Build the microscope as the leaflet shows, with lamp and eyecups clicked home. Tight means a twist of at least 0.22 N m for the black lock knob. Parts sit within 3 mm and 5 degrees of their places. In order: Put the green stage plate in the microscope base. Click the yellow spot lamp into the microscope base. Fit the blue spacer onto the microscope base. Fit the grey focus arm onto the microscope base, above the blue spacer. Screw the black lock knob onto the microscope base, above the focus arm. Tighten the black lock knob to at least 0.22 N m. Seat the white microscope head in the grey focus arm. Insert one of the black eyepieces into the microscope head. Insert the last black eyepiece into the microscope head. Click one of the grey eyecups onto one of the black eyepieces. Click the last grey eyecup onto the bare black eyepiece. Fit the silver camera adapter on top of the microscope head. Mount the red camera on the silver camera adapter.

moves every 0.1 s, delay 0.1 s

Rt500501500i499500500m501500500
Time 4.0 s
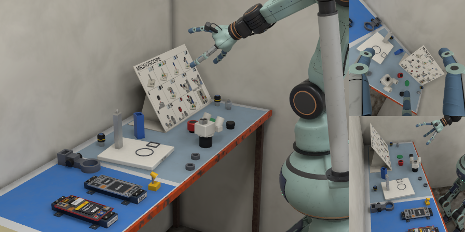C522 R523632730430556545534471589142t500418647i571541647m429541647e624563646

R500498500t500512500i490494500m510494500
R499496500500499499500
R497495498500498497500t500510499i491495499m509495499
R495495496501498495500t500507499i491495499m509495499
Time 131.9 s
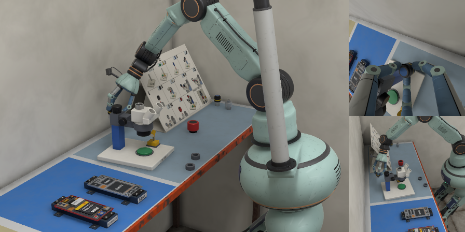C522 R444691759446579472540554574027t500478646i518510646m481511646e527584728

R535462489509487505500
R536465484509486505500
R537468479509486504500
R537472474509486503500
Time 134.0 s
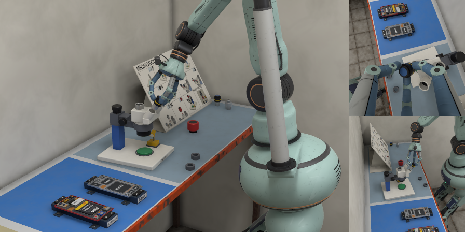C522 R487670715459584464469524592027t500478646i518510646m481511646e562560693

R497504500
R497504500501500500500
R497504500
R497504501
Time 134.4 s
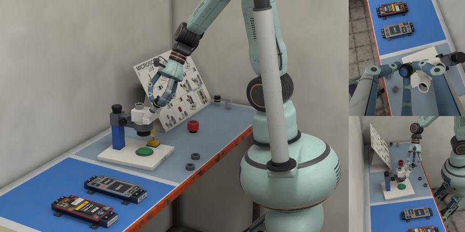C522 R486672715459584465469523592027t500478646i518510646m481511646e560560694

R497503501
R497503501i481488489
R498504501
R498504502
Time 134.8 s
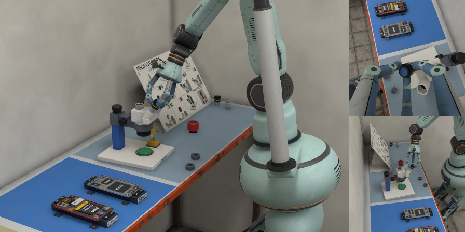C522 R485674715459584465469523592027t500478646i518510646m481511646e559561696

R497504502
R497504501
R497504501
R498504501
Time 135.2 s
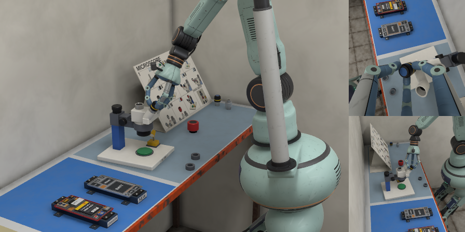C522 R484675716459584465469523592027t500478646i518510646m481511646e557562697

R498504501
R497503501
R497503501
R498503501
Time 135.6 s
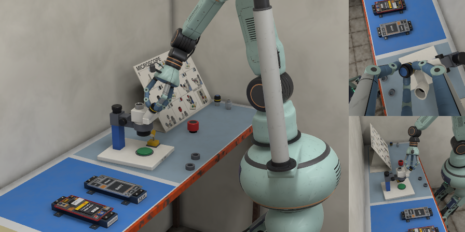C522 R483677716459584465469523592027t500478646i518510646m481511646e555562699

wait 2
Rt500511495i486492493m515492493
Rt500503499i496498499m504498499
Rt500499500i501501500m499501500
Rt500497500i503502500m497502500
Rt500495500i505503500m495503500
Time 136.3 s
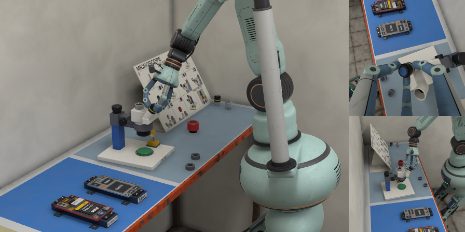C522 R482678716459584465469523592031t500475646i520511647m479511647e555562699

Rt500491500i510506500m491506500
Rt500493500i507505500m493504500
Rt500497500m496503500
Ri501501500m499501500
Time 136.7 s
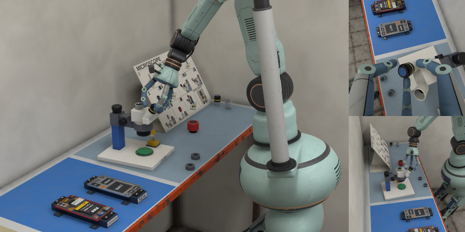C522 R482678716459584465469523592049t500467646i528516647m472516647e554562699

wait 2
R504492503
R508485507
R511484513503502500500
R514488520506504501500
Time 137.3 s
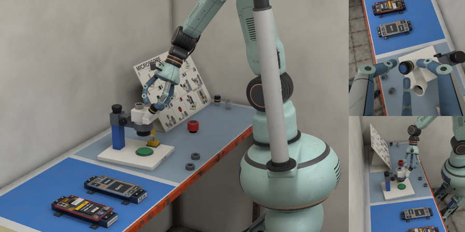C522 R485673719459585466469522593049t500467646i528516647m472516647e559561696

R517494531508506501500
R520501541509506501500
R521505546509506501500
R522508547508506500500
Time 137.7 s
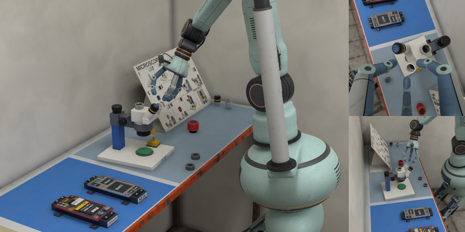C522 R492672734455587480477511597049t500467646i528516647m472516647e561560695

R522510547507506500500
R521512547507505501500
R521513547506505501500
R521512546506505500500
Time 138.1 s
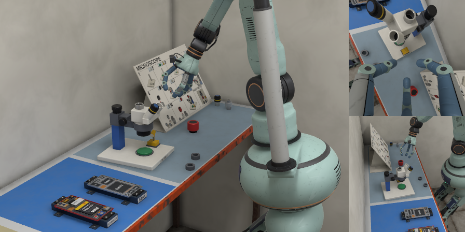C522 R502676754452587492485501599049t500467646i528516647m472516647e557562703

R521512545506505500500
R522513545506505500500
R522514546505505500500
R522513546505505500500
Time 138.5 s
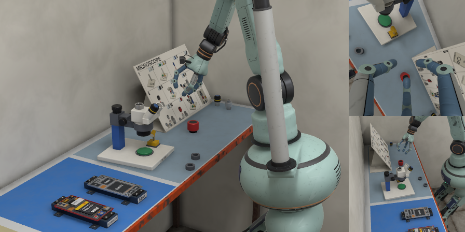C522 R511682775451587502492493599049t500467646i528516647m472516647e556566715

R523513546505505500500
R522513545505505501500
R522513544505504501500
R523513544505504500500
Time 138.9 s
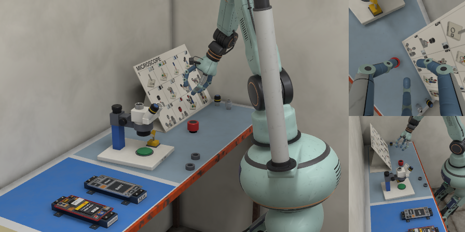C522 R521687795451586511499487599049t500467646i528516647m472516647e557571729

R523513545504505500500
R523513545504505500500
R524513544504505500500
R524513544504505500500
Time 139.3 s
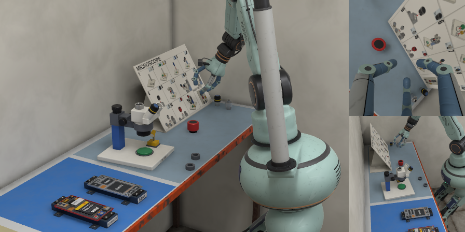C522 R532693815451585519505481598049t500467646i528516647m472516647e560579743

R524513544504505500500
R524513543503504500500
R524513543503504500500
R523513543503505500500
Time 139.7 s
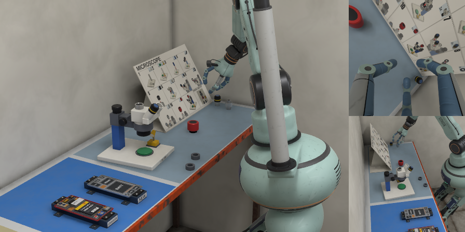C522 R543699834453584525511477597049t500467646i528516647m472516647e566589756

R523513543503506500500
R523514543503506500500
R520514538503505500500
R514513530502505500500
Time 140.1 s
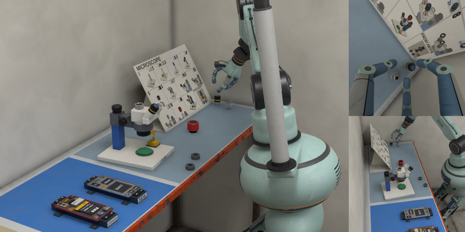C522 R553705853455583532519474595049t500467646i528516647m472516647e572601766

R508511521502504500500
R501508510
R498504504501502500500
R499502502
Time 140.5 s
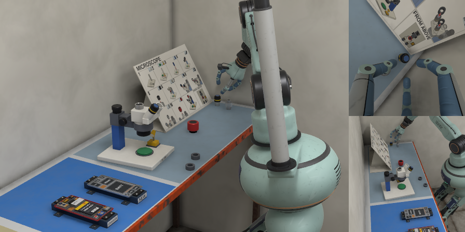C522 R556710861456583535523472593049t500467646i528516647m472516647e573607769

R500501501
hold
hold
hold
R496507499500500499500
